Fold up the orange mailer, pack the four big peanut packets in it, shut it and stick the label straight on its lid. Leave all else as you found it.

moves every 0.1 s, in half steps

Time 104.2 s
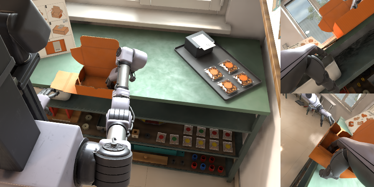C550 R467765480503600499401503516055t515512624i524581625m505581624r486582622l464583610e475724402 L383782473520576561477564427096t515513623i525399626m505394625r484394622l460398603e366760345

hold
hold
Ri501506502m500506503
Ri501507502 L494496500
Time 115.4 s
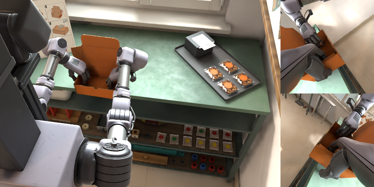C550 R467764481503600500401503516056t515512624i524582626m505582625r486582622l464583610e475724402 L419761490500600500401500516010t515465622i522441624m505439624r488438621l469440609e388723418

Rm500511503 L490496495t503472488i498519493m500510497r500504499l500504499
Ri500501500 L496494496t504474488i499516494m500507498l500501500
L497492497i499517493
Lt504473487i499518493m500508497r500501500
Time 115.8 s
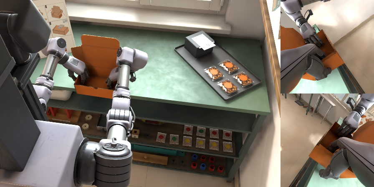C550 R467764481503600500401503516056t515512624i524582625m505582625r486582622l464583610e475724402 L418761489500600499401500516004t515462622i521444624m505442624r488440620l469441609e388723418

Rm500512503 L499496496t505472487i498519493m500509497l500502500
Lt505472486i498519492r500501500l499502500
Lt505470486i498520492m500510497r500501500l499502500
Rm500513503 Lt505469485i498520491m500510496r500501500l499502500
Ri500502501 Ll499502499
L497498497m500510495r500501500l499502499
L497500497l499502500
L497504497t506468484r500502500l498500500
Rm500513503 L497510497l498500500
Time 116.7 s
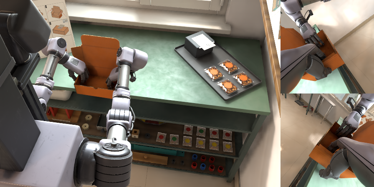C550 R467765481503600500401503516056t515512624i524582625m505582625r486582622l464583610e475724402 L419761489501600500401501516003t515463623i521445625m505444624r488442620l470442609e388722418

L497516497l498502500
L497520494m500510495l498501500
L497526494r500502500l498501500
Rm500514503 L497532494t505467483m500509496l500502500
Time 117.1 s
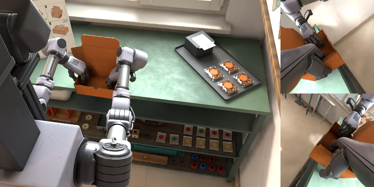C550 R467764481503600500401503516056t515512624i524582625m505582625r486582622l464583610e475724402 L419762490501600500401501517003t515463623i521446625m505444624r488443620l470442609e388723418

L497536494499500501500
L497538494
L496540493r500503499l500502499
L496542493
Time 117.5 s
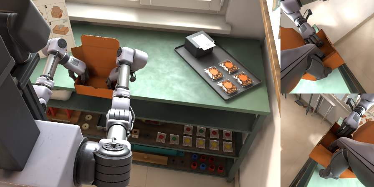C550 R467765481503600500401503516055t515512624i524582625m505582625r486582622l464583610e475724402 L419762490501600501401500517003t516463623i521445625m505444624r488443621l470443609e388722418

Rm500515503
hold
Ll500501500
hold
L495534491t502478491i499513495m500506498r500502500l499500500
Rm500516503 L494520487t500495498i500503499m500502499r500501500
L494508484496498501500t500501500i500499500m500499500r500499500
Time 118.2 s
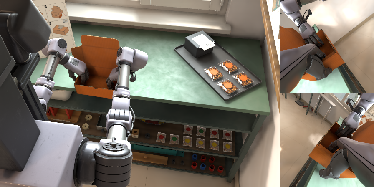C550 R467765481503600500401503516056t515512624i524582625m505582625r486582622l464583610e475724402 L419762490501600501401500517004t515464623i521445625m505444624r488443621l470443609e388723417

Ri500502501 L496502487l500499500
L499490490497498503500t501500500i500499500m500499500r500499500
L503470492i500499500m500499500r500498500l500498500
L505448493499498499500t501501499i500497500m500496500r500496500l499496500
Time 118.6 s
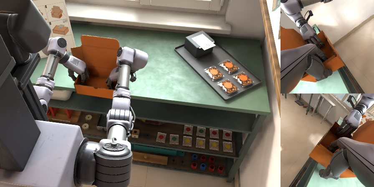C550 R468764481503600500401503516057t515512624i524583626m505583625r486582622l464583610e475724402 L419758488499600499401499516010t515468624i521444625m505443624r488442621l470442609e389723417

Ri500501501 L506426495496492498500t501505499i501491500m500492500r499492500l498493500
L506420495493484495500t501509500i501488500m500489501r499490501l498489500
L505434493489476494500t500512500i501486500m500487501r499489501l497488500
Rm500514503 L502454490486468491500t500512501i501487500m500487501r499488501l498488500
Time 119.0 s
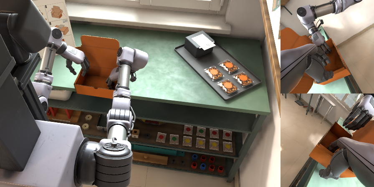C550 R468764481503600500401503516057t515512624i524583626m505583625r486582622l464583610e475724402 L421742488503600495400503504030t516477624i522432625m505432625r487432622l467431609e389721419

L502464487486466491500t499511500i501488500m500488500r499488500l498490500
Ri500500501 L501464486485464489500t500506500m500492500
Ri500501500 L501462486485464489500l499495500
Ri500500499 L502464487486466491500
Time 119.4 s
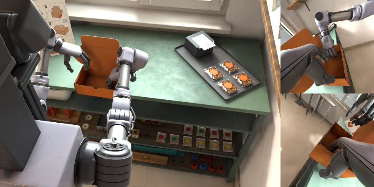C550 R468764481503600500401503516056t515512624i524583626m505583626r486582622l464583610e475724402 L423733485513598487403510477051t515487624i523421625m505420625r486420622l465421609e387724417

Ri500500499 L502462487486466491500
L503464489486466491500
Ri500500501 L503464492486466491500
L503462492485466489500
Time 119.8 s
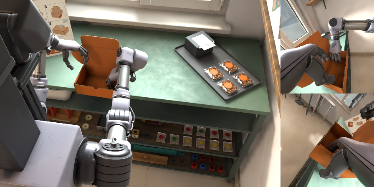C550 R467765481503600500401503516056t515512624i524582625m505582625r486582622l464583610e475724402 L424724484524595482413513452052t515487624i523420625m505420625r486420622l465419609e388726415

L505462493485466489500
Rm500515503 L504464496486466491500
L504464502486466491500
L505462506486466491500
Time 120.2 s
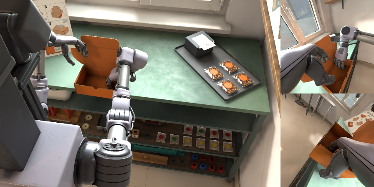C550 R467765481503600500401503516056t515512624i524582625m505582625r486582622l464583610e475724402 L426715484536591480430512429052t515487624i523420625m505420625r486420622l465419609e390726415

L507462510486466491500
L508462515486466491500
L509464522486466491500
L511464533488466492500
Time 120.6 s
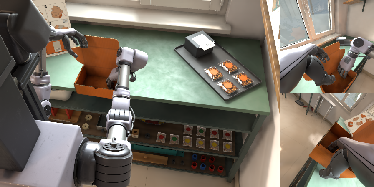C550 R467764481503600500401503516056t515512624i524582625m505582625r486582622l464583610e475724402 L429706488548586481452508413052t515487624i523420625m505420625r486420622l465419609e393722416

L512464549488466492500
Ri500500501m500516503 L514466566488468492500
L515468586488470492500
L513476583492476494500
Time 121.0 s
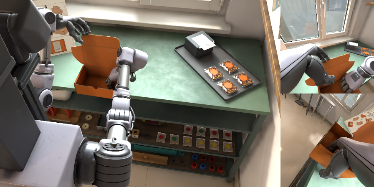C550 R467764481503600500401503516056t515512624i524583625m505583625r486582622l464583610e475724402 L433698503557581485475500403052t515487624i523420625m505420625r486420622l465419609e396710422

L506488548497486497500
hold
hold
hold
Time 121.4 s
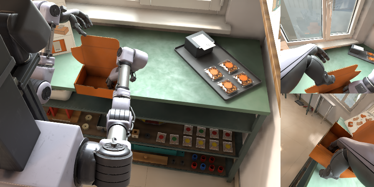C550 R467764481503600500401503516056t515512624i524583626m505583625r486582622l464583610e475724402 L435696509559580488481499402052t515487624i523420625m505420625r486420622l465419609e396705425

Ri500499501
L497504497
L497506497
L499508496
Ri500499500
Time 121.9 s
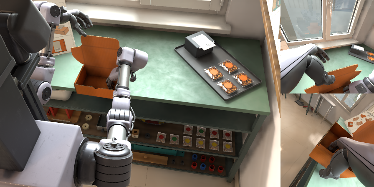C550 R467764481503600500401503516056t515512624i524583626m505583625r486582622l464583610e475724402 L435697509559580488481500402052t515487624i523420625m505420625r486420622l465419609e396706425

hold
hold
L495524494t500497500i500502500m500502500r500502500l501504500
L496546493t500495500i500505500m500505500r500505500l501506500
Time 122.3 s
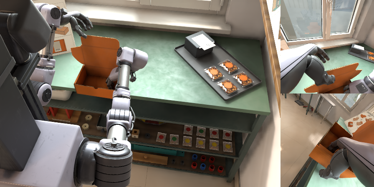C550 R467764481503600500401503516056t515512624i524583625m505583625r486582622l464583610e475724402 L435700509559580488481500402050t515486624i523421625m505421625r486421622l465421609e396707424

L496552493500498500500l501506500
L496546493t500495500i500505500m500505500r500505500l501506500
L496542493i500504500m500505500r500505500l501506500
Ri500498501 L496542496t500497500i500504500m500505500r500505500l501506500
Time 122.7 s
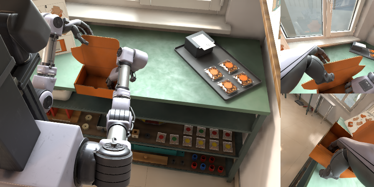C550 R467764481503600500401503516056t515512624i524583625m505583625r486582622l464583610e475724402 L435710508559580489481500402039t516481624i523427625m505427625r487427622l467429609e396714421

L496540496t500497500i500504500m500505500r500505500l501505500
L496540496t499497500i500504500m500505500r500505500l501505500
L497540494t499497500i500504500m500505500r500505500l501504500
Ri500498500 L496538493t500497500i500504500m500505500r500505500l501504500
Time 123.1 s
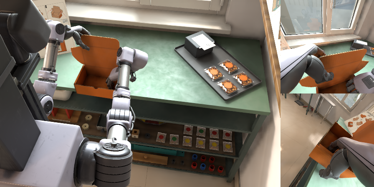C550 R467764481503600500401503516056t515512624i524583626m505583625r486582622l464583610e475724402 L434718508559580489481500402030t515478624i522432625m505433625r487433622l468434609e395718418

L496522496t500496500i500504500m500505500r500505500l501504500
L496508496i500504500m500505500r500505500l501504500
Lt500496500i500504500m500505500r500505500l501504500
Lt500496500i500504500m500505500r500505500l501504500
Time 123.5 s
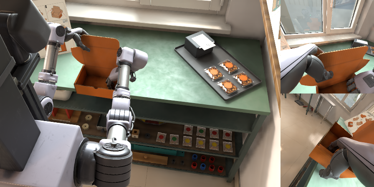C550 R467765481503600500401503516056t515512624i524582625m505582625r486582622l464583610e475724402 L434720508559580489481500402020t515473624i522437625m505439625r488439622l469439609e395720417

Lt500496500i500504500m500505500r500505500l501504500
Lt500496500i500504500m500505500r500505500l501504500
Lt500496500i500504500m500505500r500505500l501504500
Lt500496500i500504500m500505500r500505500l501504500
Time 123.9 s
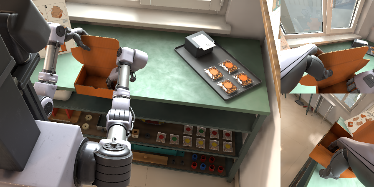C550 R467765481503600500401503516056t515512624i524582625m505582625r486582622l464583610e475724402 L434720508559580489481500402010t515469624i521441625m505445625r489445622l470444609e395720417

Lt500496500i500504500m500505500r500505500l501504500
Ri500498501 Lt500496500i500505500
Lt500496500i500505500
Lt500496500i500505500
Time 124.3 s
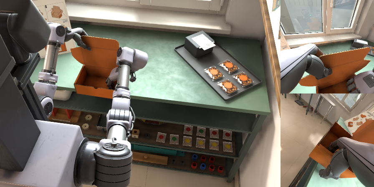C550 R467764481503600500401503516056t515512624i524582625m505582625r486582622l464583610e475724402 L434720508559580489481500402002t515465624i521447625m505449626r489449622l471447609e395720417

L497504497504500499500t500496499i500501499m500502499r500503500l501503500
L497504497519500497500t501490497i500504498m500504498r500502499l501504500
L497504497530500495500t502484494i500506496m500506497r500504498
L497506497534500493500t502483494i499507497r500504498
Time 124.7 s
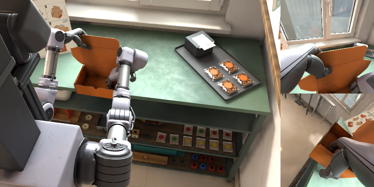C550 R467764481503600500401503516056t515512624i524582625m505583625r486582622l464583610e475724402 L435720509562579501481516403000t515462624i521448624m505450625r489451621l471451609e395724414

L497506500536500495500i499508497m500506497r500502499
L497506500537500493500l500501500
L497506497537500493500i499510496
L497508497537500493500
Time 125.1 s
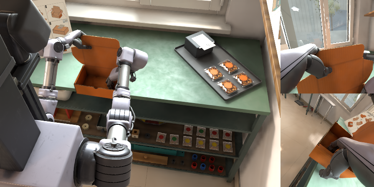C550 R467764481503600500401503517056t515512624i524582626m505583625r486582622l464583610e475724402 L435720510565572522483543411000t516462624i521447625m505451625r489452621l472452609e395733407

Rm500517502 L497508500537500493500t500485494m500505498l500501500
L499510501537500493500
L499512501539498492500
L499512501539498492500
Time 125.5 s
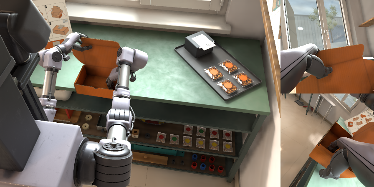C550 R467764481503600500401503517056t515512624i524582625m505583625r486582622l464583610e475724402 L435720511569560540485566426000t518462623i521444626m505451626r489452621l472452609e393739400

L500512503539500492500
Ri500497500 L500514503539500492500t497486495m500504497
L501514501541500492500t499484494i499514495m500505497
L503514503541500492500
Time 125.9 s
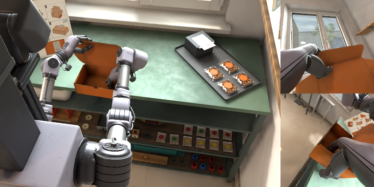C550 R467765481503600500401503517056t515512624i524582625m505582625r486582622l464583610e475724402 L435721513572544554489584447003t520461623i522439627m505448627r489452621l472452609e389743397

Rm500517503 L501514504540500491500
L503514503540500491500
L503514503540498491500
L503514503540498491500
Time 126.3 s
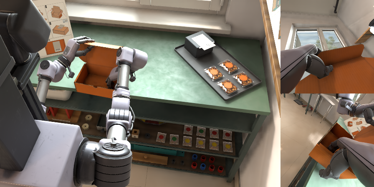C550 R467765481503600500402503517056t515512624i524583625m505583625r486582622l464583610e475724402 L435722514575524562493596472004t523458621i522435628m505443629r489448622l471450610e381744399

L503512503541498492500
Ri500497501 L501510504540496491500
L500510503540496491500
Ri500496501 L497514503536496492500t493499501
